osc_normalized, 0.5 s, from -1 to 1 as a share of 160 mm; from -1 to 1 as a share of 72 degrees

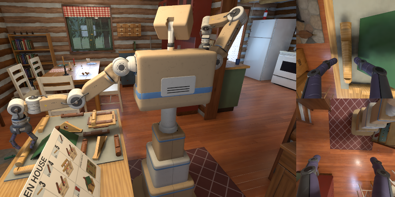R 283 -376 382, 0 0 -100, 0 100 0, 126, tips 0 -74 146, 0 74 147. L -35 824 58, 0 12 -99, 0 -99 -12, 43, tips 0 30 146, 0 -29 146. Base. Camera -867 344 635, 89 -21 -40, -24 -97 -1

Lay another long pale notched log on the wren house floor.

[0.000, 0.000, 0.000, 0.000, 0.000, 0.000, -1.00, 0.000, 0.000, 0.000, 0.000, 0.000, 0.000, 0.000, 0.003, -0.158, 0.000, 0.000, 0.000, 0.54, 0.000, -0.039, 0.000, 0.000, 0.036, 0.000, 0.000, 0.000, 0.000]
